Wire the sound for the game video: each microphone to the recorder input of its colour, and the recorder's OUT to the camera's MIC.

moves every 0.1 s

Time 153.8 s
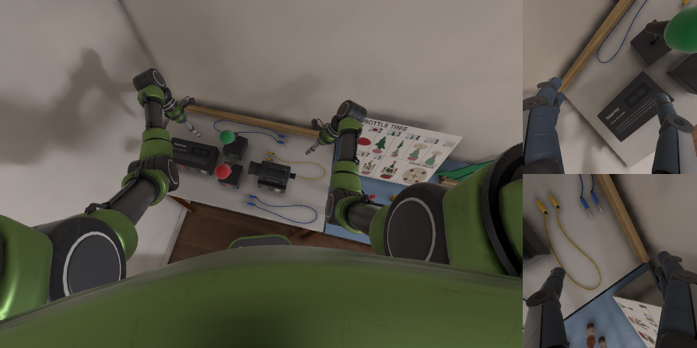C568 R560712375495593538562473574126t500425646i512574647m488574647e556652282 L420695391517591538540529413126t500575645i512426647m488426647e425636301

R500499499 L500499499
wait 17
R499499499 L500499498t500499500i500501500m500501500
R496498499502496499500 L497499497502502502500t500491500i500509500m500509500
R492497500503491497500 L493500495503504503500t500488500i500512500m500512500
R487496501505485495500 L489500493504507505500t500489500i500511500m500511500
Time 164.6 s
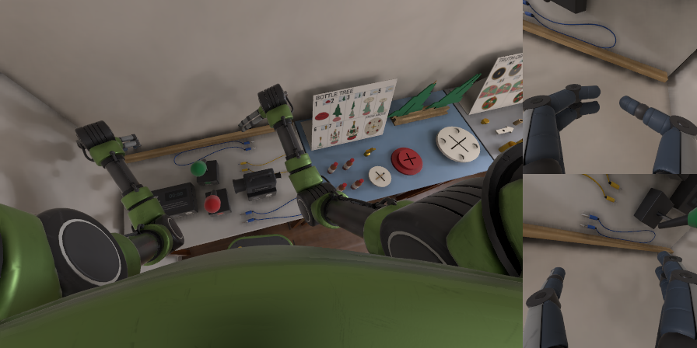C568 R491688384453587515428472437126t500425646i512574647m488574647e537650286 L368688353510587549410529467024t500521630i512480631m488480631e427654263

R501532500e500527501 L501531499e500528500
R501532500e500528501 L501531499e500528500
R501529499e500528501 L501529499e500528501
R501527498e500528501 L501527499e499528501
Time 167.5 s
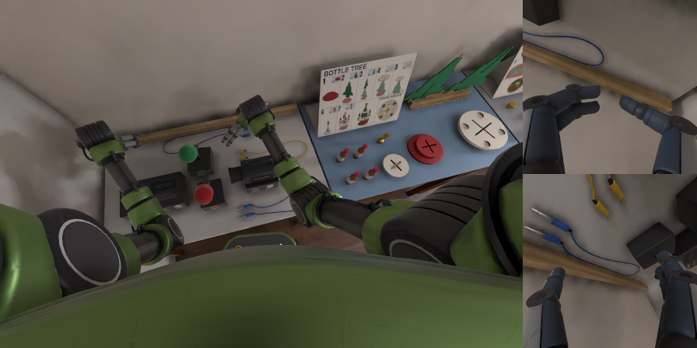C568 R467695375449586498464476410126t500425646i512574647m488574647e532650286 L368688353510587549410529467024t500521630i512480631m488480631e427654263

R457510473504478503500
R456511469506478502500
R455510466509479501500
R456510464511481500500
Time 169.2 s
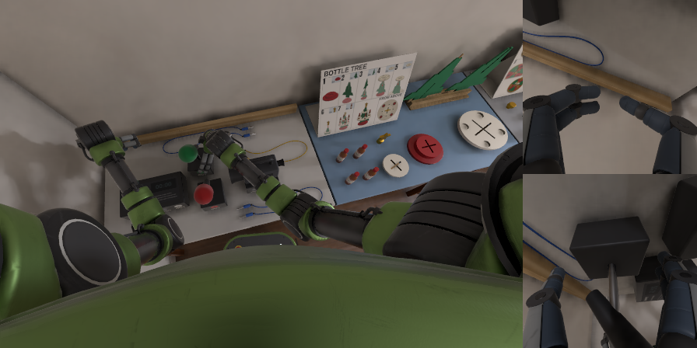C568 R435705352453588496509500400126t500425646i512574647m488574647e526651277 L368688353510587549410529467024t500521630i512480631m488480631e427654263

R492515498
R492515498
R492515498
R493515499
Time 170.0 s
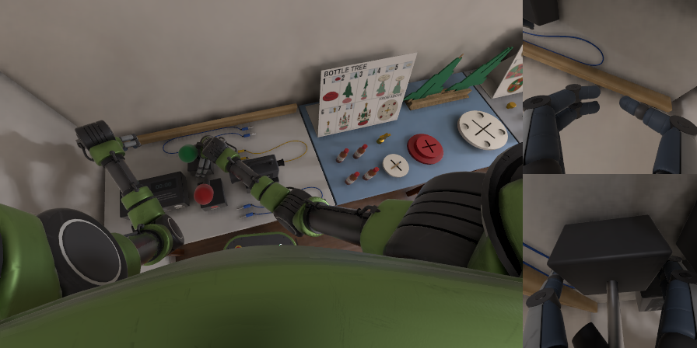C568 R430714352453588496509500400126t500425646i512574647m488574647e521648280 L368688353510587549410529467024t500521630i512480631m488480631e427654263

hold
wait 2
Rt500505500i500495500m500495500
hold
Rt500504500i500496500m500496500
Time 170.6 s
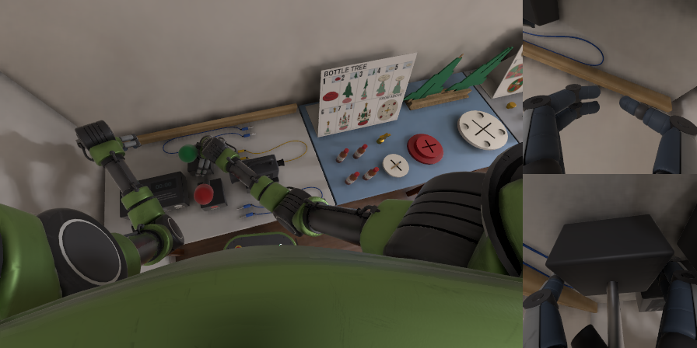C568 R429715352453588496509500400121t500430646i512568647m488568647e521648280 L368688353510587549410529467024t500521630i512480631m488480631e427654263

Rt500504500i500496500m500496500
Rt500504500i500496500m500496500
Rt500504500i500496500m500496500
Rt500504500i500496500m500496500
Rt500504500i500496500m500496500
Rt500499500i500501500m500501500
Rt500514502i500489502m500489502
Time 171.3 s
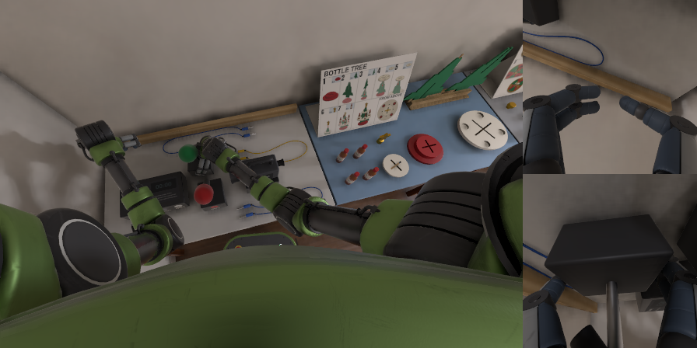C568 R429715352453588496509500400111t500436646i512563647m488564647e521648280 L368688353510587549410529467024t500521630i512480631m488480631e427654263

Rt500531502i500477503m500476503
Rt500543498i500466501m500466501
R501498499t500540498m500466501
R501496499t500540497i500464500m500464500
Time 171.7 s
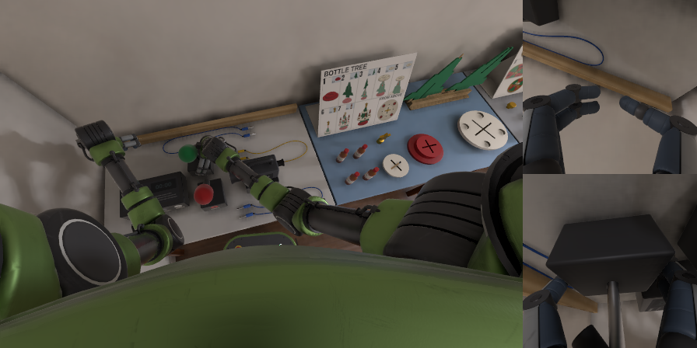C568 R429715352453588495509499400103t500442646i512562647m488562647e521648280 L368688353510587549410529467024t500521630i512480631m488480631e427654263

R501494499t500539497m500463500
R501491499
R501488499
R501484499
R500482499
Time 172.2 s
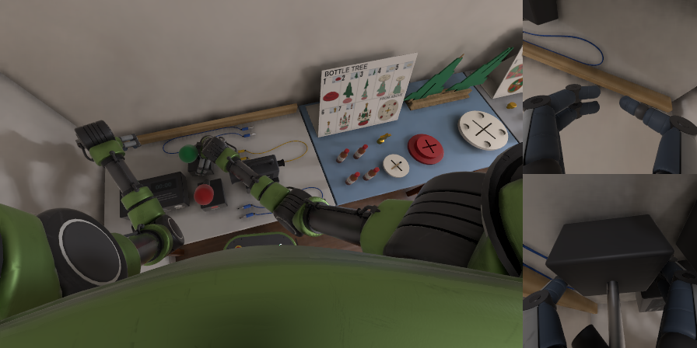C568 R430715351453588495509499400103t500441646i512562647m488562647e522648279 L368688353510587549410529467024t500521630i512480631m488480631e428654262

R499481500t500540497i500466500m500466500
R499481501
R499483501
R503479501
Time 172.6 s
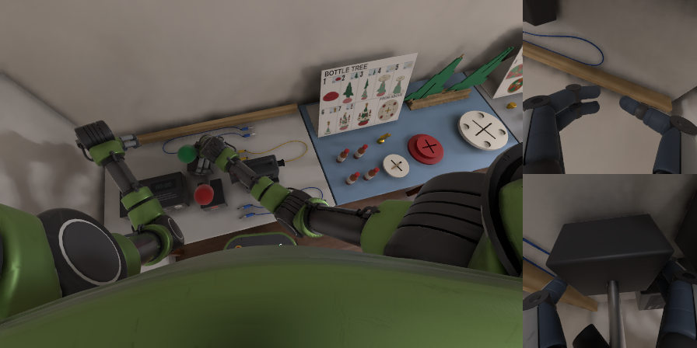C568 R430712351453588496509500400103t500441646i512562647m488562647e522649278 L368688353510587549410529467024t500521630i512480631m488480631e428654262

R503481500
hold
R502489499499500501500
hold
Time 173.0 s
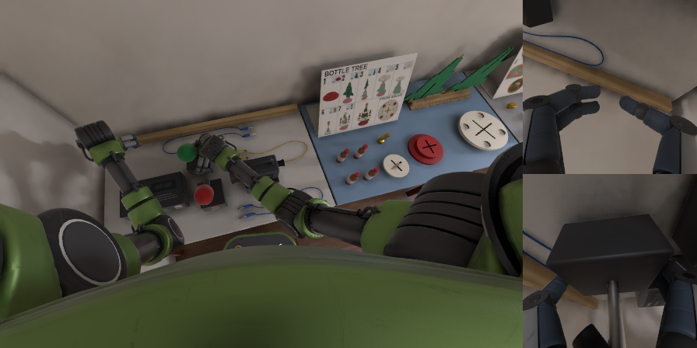C568 R430710351453588496509500400103t500441646i512562647m488562647e522649278 L368688353510587549410529467024t500521630i512480631m488480631e428654262

R502490500
hold
hold
R503491500499502500500
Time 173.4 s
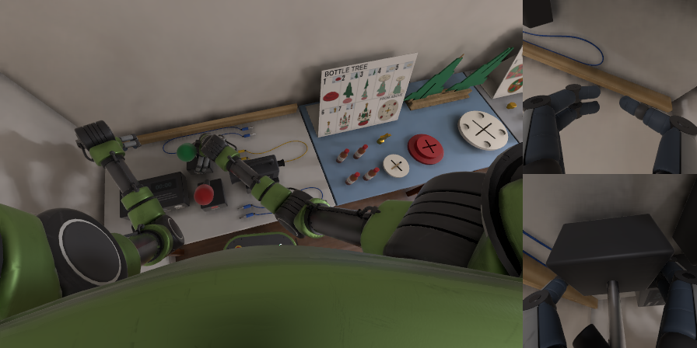C568 R430710351452588496509500400103t500441646i512562647m488562647e522649278 L368688353510587549410529467024t500521630i512480631m488480631e428654262

R505491501499504500500
R507491504499507500500
R509490506500510501500
R512490510500514501500
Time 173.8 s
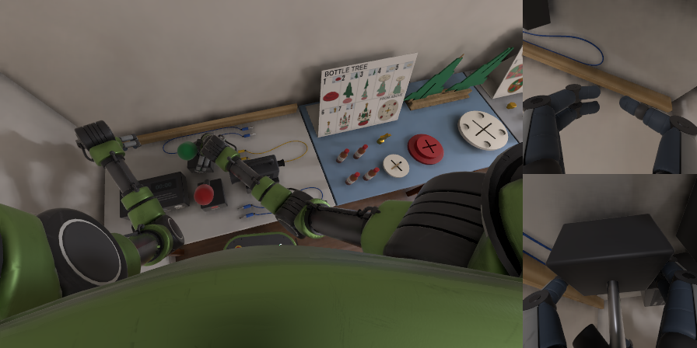C568 R431710352452588499502500400103t500441646i512562647m488562647e523649278 L368688353510587549410529467024t500521630i512480631m488480631e428654262

R514490512500517501500
R516491514499519500500
R517491515499521500500
R518491515500522500500
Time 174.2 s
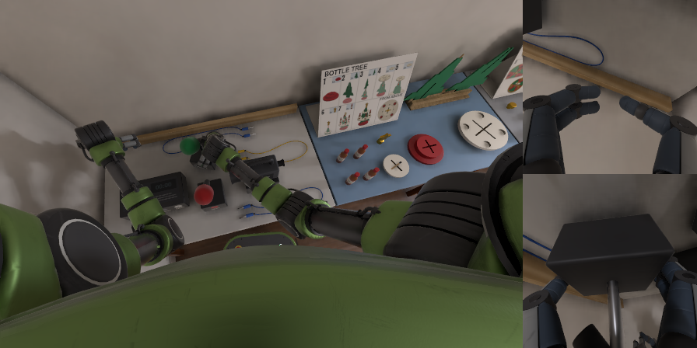C568 R436710358453588510479500402103t500441646i512562647m488562647e523649277 L368688353510587549410529467024t500521630i512480631m488480631e428654262

R518490515500523500500
R517491514500522500500
R516490514500521500500
R514491512499518501500
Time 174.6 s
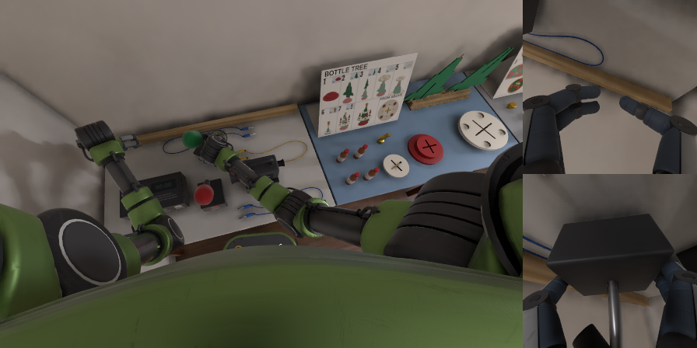C568 R441710363457588521456501410103t500441646i512562647m488562647e522649278 L368688353510587549410529467024t500521630i512480631m488480631e428654262

R512491510499515501500
R509491507499512501500
R507491504500508500500
R505494501
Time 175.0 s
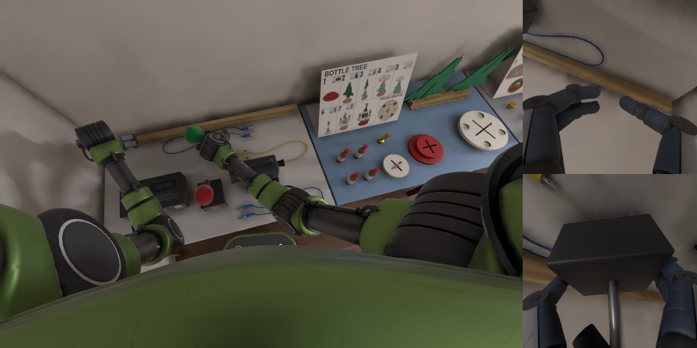C568 R443710366460588527445500417103t500441646i512562647m488562647e520648279 L368688353510587549410529467024t500521630i512480631m488480631e428654262

R504498499
R503501498499501501500
R502501498
R502500498
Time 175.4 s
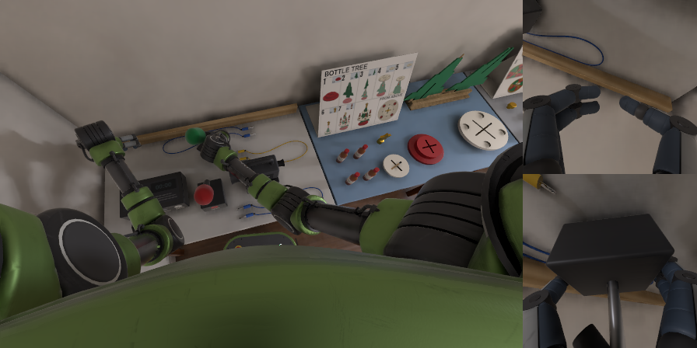C568 R443713367461588527444500417103t500441646i512562647m488562647e520647280 L368688353510587549410529467024t500521630i512480631m488480631e428654262

R502499498
R502497498
hold
hold
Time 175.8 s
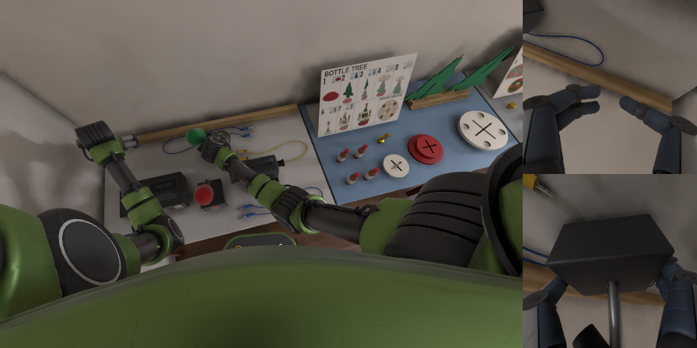C568 R443714367460588527444500417103t500441646i512562647m488562647e519647281 L368688353510587549410529467024t500521630i512480631m488480631e427654262

R501501499500500500500t500531500i500474502m500474502
Rt500510501i500491501m500491501
R501501498t500499500i500501500m500501500
Rt500498500i500502500m500502500
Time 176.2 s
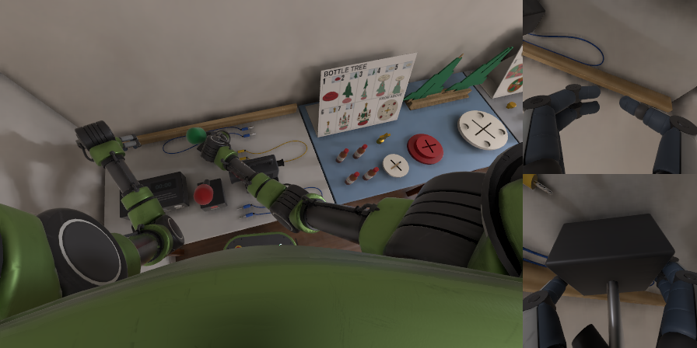C568 R442715368459587527444499417107t500439645i512564647m488564647e518647282 L368688353510587549410529467024t500521630i512480631m488480631e427654262

Rt500498500i500503500m500503500
Rt500497501i500503501m500504501
Rt500487500i500508500m500508500
Rt500487500
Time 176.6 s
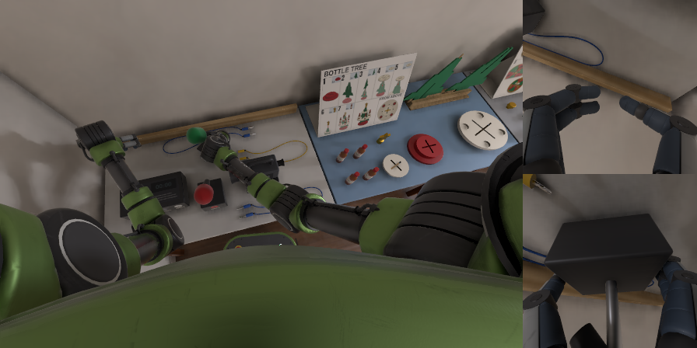C568 R443715368460588527444500417125t500429646i512571647m488571647e518647282 L368688353510587549410529467024t500521630i512480631m488480631e427654263

Rt500489499
Rt500498500
Rt500502500
hold
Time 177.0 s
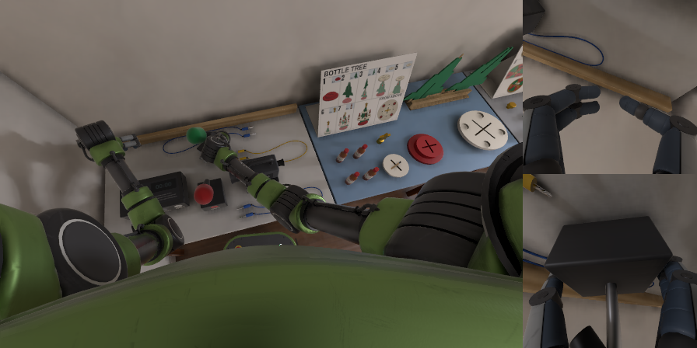C568 R443715368460588527444500417126t500424646i512573647m488573647e518647282 L368688353510587549410529467024t500521630i512480631m488480631e427654263

hold
R504493497
R507487495
R509482494
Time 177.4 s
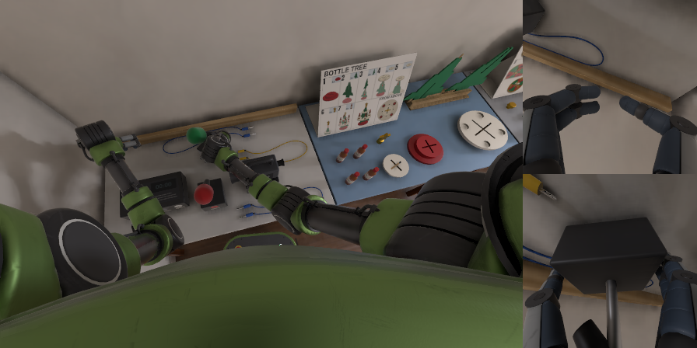C568 R444713367460588527444500417126t500425645i512573647m488573647e520648281 L368688353510587549410529467024t500521630i512480631m488480631e427654263

R509480494t500504500i500496500m500497500 Lt500501500
R511479493t500512500i500488500m500489500
R512478493t500512500i500488500
R514478493t500511499i500489499m500490499
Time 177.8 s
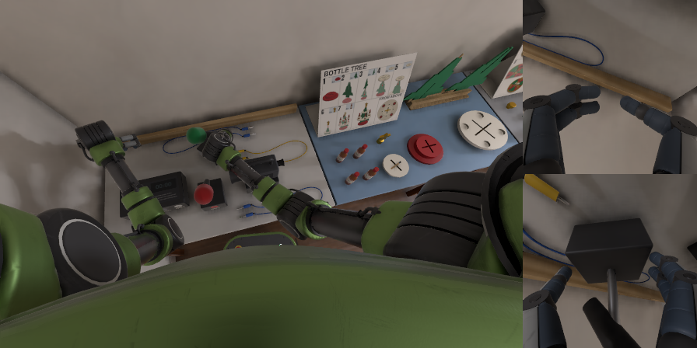C568 R447707365460588527444500417108t500437646i512562647m488563647e523650278 L368688353510587549410529467025t500522630i512480631m488480631e427654263

R514477493t500511500i500501500m500490499
R514478494t500512500m500490500 L502498500
R513479494t500512500i500505500m500489500 L506498503499502500500
R514481495501498500500t500512497m500488499 L515498510497506501500
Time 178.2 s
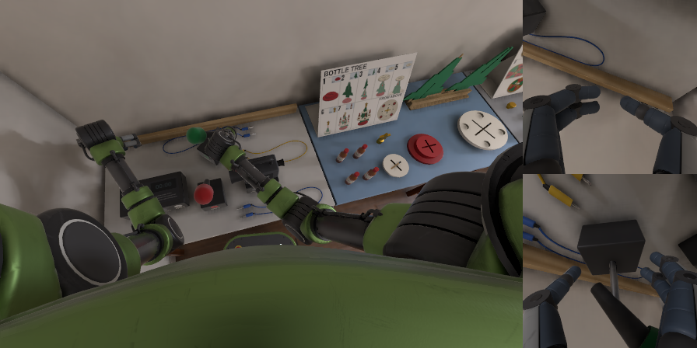C568 R451700363460588527444500417088t500451645i512564647m488550647e527652275 L369688354510587548410528468025t500522630i512480631m488480631e427654263

R516482497501497500500t500512492m500489495 L526497518494511502500
R521479500502494500500t500513485m500488489 L538497526492515503500
R527477501503492499500t500512487m500487486 L547496531490519503500
R531473501505491499500t500511492m500489489 L553495534490521503500
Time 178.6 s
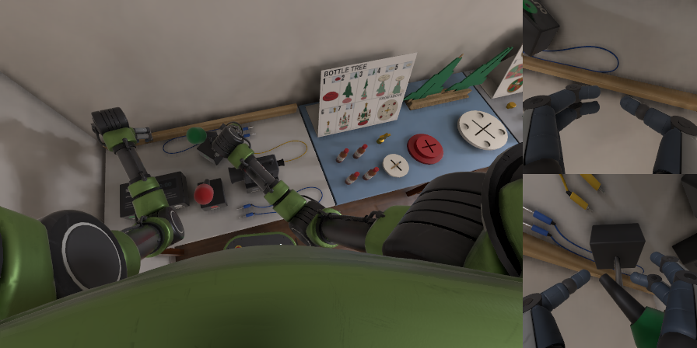C568 R458693363459587526450502414063t500468631i512564647m488533634e532653272 L381687362515591538405523481025t500522630i512480631m488480631e427653268

R534472500506491499500t500511497m500490494 L555495535489522504500
R533471498507493500500t500511499m500491498 L556495535489522504500
R531471496506496501500t500512500m500487500 L557495534489522504500
R528472494505499501500t500505500m500489500 L557495533490522504500
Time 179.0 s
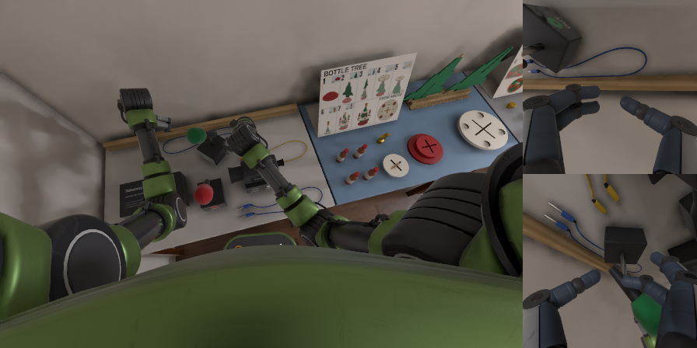C568 R468684363457586529456508411044t500481630i512564647m488520631e539655267 L399686373518596522402518503025t500522630i512480631m488480631e429650279

R526473492504501502500t500504500m500495500 L558496531490522504500
R524475491502502502500t500503499i500497501m500499499 L559497529491522504500
R523477490501503502500t500510495i500486502m500495497 L559497527491522505500
R522479489500504502500t500501500i500493500m500498500 L560499524492522506500
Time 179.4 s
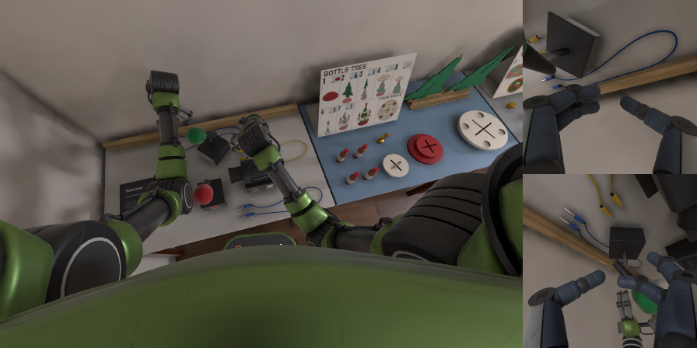C568 R475677360456584532454510412035t500486628i512560648m488516630e543656262 L415686382517598508404515523025t500522630i512480631m488480631e434645289

R521480489500504501500i500491499 L559500521493523506500
R521482489499504501500i500492498 L559504517494523506500
R520483489498504501500i500490499 L558507513495523506500
R520484488498503501500i500488493 L557512510497523505500
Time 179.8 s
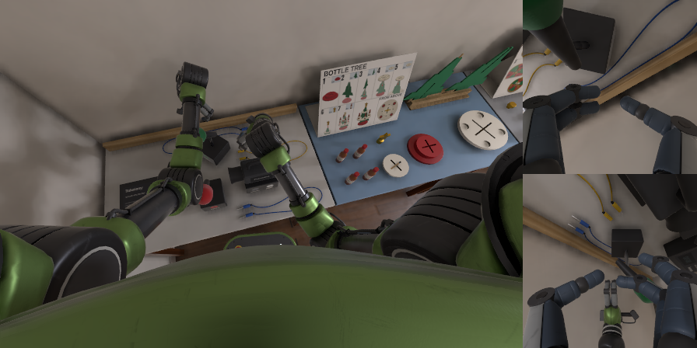C568 R482670357456584533450508414029t500484629i512546646m488515631e546657259 L436687388509599496413510549025t500522630i512480631m488480631e441641296

R519485488497503500500i500487488 L555516508498524505500
R520487487497503499500i500487486 L552521505500524504500
R519488487497503499500i500489490 L550525503501525503500
R519489487497502499500i500490495 L546529501502525503500
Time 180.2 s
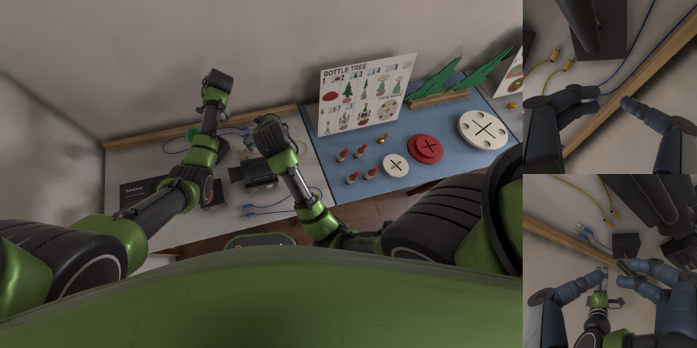C568 R488666353458585532447506415021t500484629i512530632m488515631e548657257 L451693390504600493427507568025t500522630i512480631m488480631e448640297

R518490486497502499500i500491498 L544531500503524502500
R519490486496502499500i500488500 L540534499504524502500
R519491486t500506496i500496498m500495497 L538536498504524501500
R519491486496502499500t500514491i500493495m500489494 L536537496505524500500
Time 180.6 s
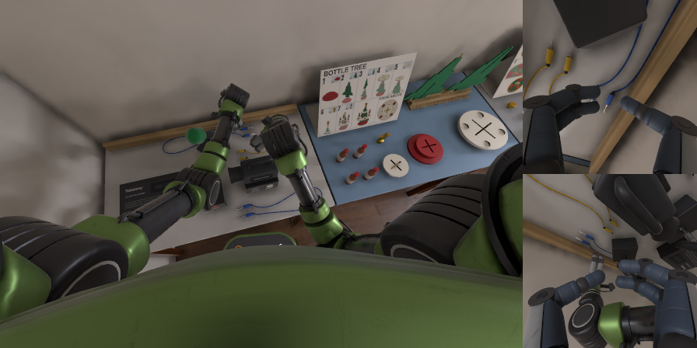C568 R494663349459586530445503416014t500485629i512519630m488514630e549657254 L464704391499600496448503585025t500522630i512480631m488480631e453641294

R517492486t500499500i500498500m500501500 L533536496505523500500
R515493487497501500500t500494504i500496502 L528532495505520500500
R512495489497501500500i500498503 L522526496505516499500
R508496493t500496502 L514517497504510499500
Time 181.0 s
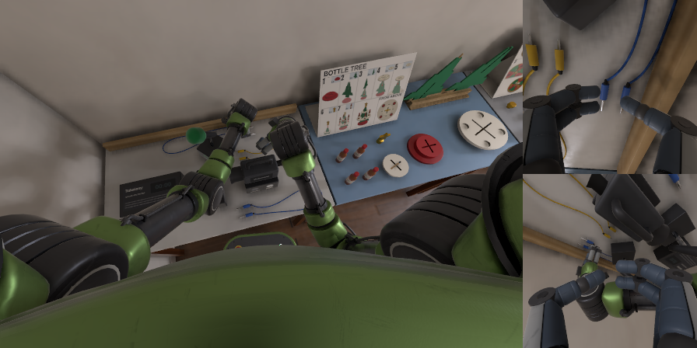C568 R500661345460587527444500417013t500485629i512516631m488514630e551657252 L475716390499600502471498596025t500522630i512480631m488480631e455643292

Rm500501501 L507508498
L503502499501502500500
hold
hold
hold
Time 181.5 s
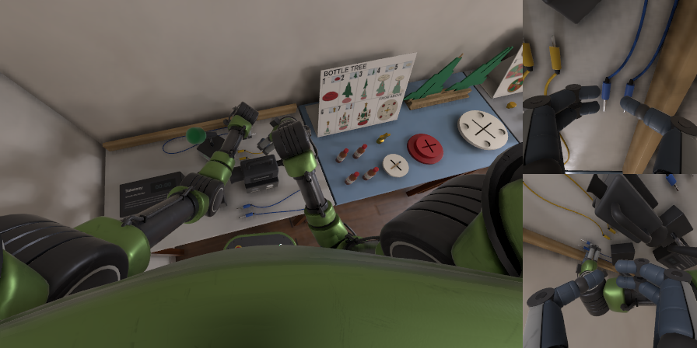C568 R500661345460588526444499417014t500484629i512515631m488515631e551657252 L476718390499600503474497597025t500522630i512480631m488480631e455643291

hold
L499499499
R499499499 L498499499
hold
hold
R499500499
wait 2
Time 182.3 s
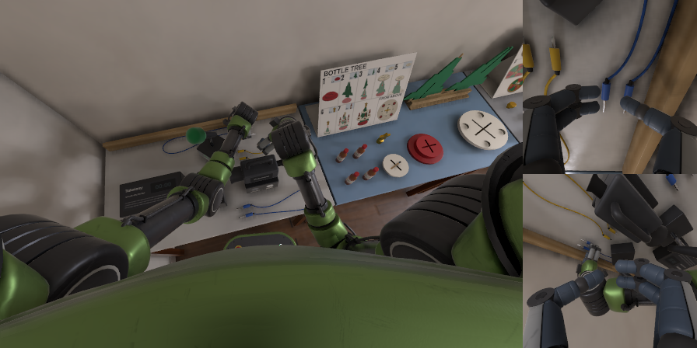C568 R500661345460588526444499417014t500484629i512515631m488515631e551657252 L476718390499600503474497597025t500522630i512480631m488480631e455643291

L501505498
L501511497500501500500
L502515496
L501515496
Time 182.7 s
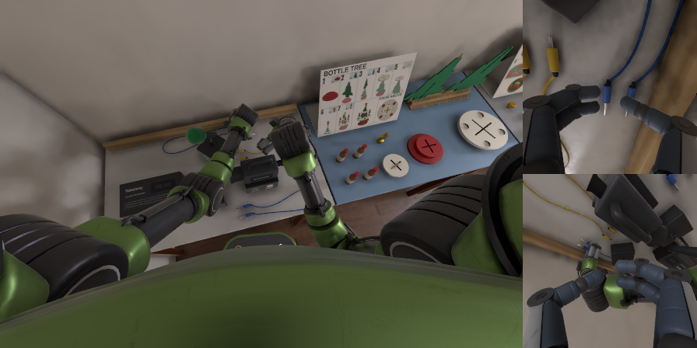C568 R500661345460588527444499417014t500484629i512515631m488515631e551657252 L476721389499600503475497597025t500522630i512480631m488480631e455643291

L501514497500501499500
L500512498
L500510499
L500509499
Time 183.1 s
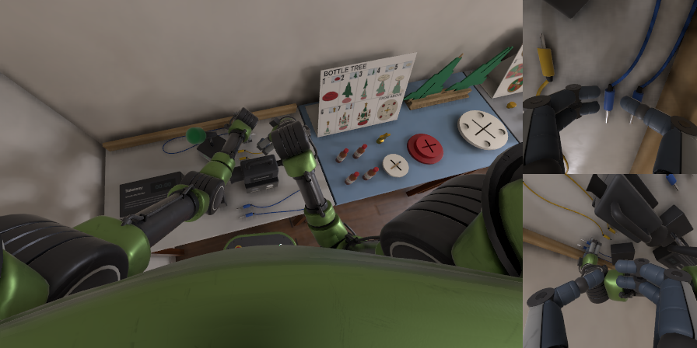C568 R500661345460588527444499417014t500484629i512515631m488515631e551657252 L476725389500600503475497597025t500522630i512480631m488480631e455642292

L500508499
L500507499
hold
hold
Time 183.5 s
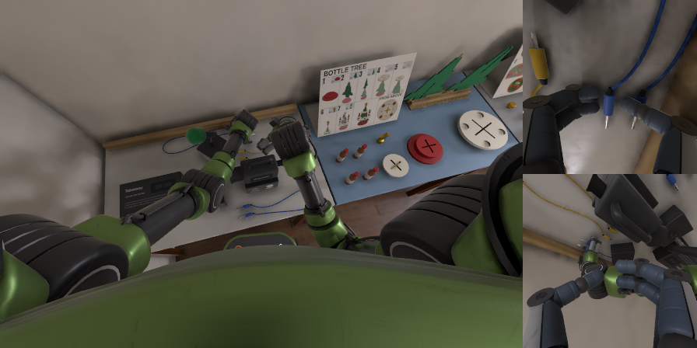C568 R500661345460588527444499417014t500484629i512515631m488515631e551657252 L477727389500600503475497597024t500521629i512480631m488480631e456641293

hold
hold
Lt500496501i500505500m500505500
hold
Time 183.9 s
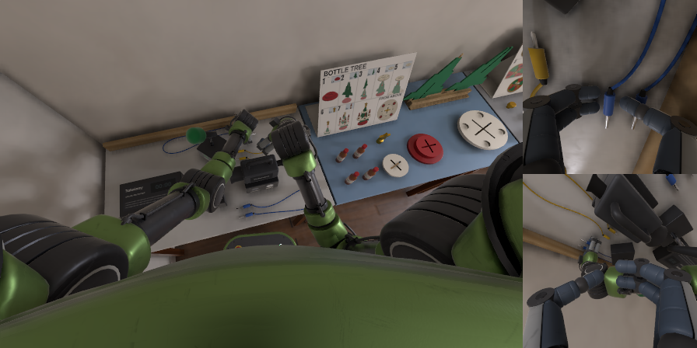C568 R500661345460588527444499417014t500484629i512515631m488515631e551657252 L477727389500600503475497597024t500521629i512480631m488480631e456641294

L500498498t500495500i500505500m500505500
L500495497t500495500i500505500m500505500
L500490498t500495500i500505500m500505500
L500486499t500495500i500505500m500505500
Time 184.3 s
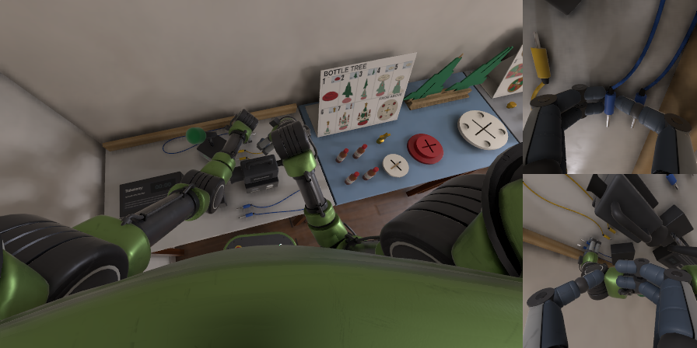C568 R500661345460588526444499417014t500484629i512515631m488515631e551657252 L477726389500600503475497597011t500515630i512487631m488487631e456642292

L499485499t500501500i500501500m500503500
L499485499t500498498i500502498m500502498
L499487499t500495496i500504497m500503497
L500490499t500492495i500505497m500504497
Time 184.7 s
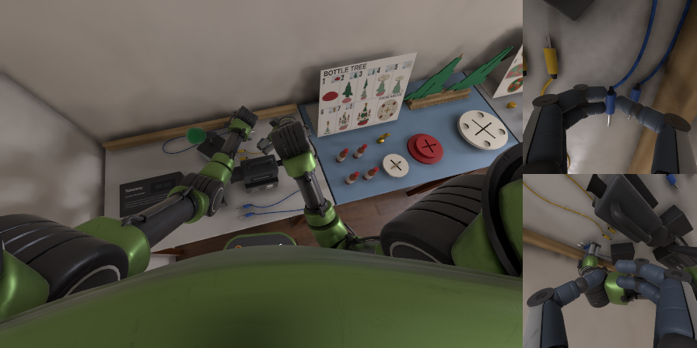C568 R500661345460588527444499417014t500484629i512515631m488515631e551657252 L476722389500600503475497597009t500514629i512488630m488489630e455643291

L500494499t500493496
Lt500494497
L500498499
hold
hold
